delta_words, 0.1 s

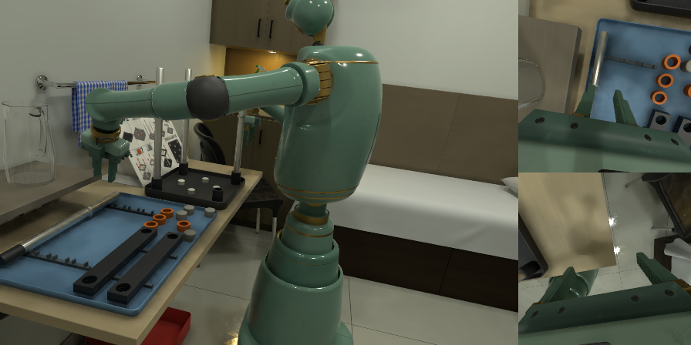R -12 332 1549, 0 100 0, 19 0 98, 110. L -387 329 896, -16 95 28, 96 22 -19, 33. Base. Camera 1231, 3 29 96, 99 -11 0

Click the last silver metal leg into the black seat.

R right 0 L left 14 down 8 near 37 tipnear 9 ccw 2 tipleft 4 B500500500
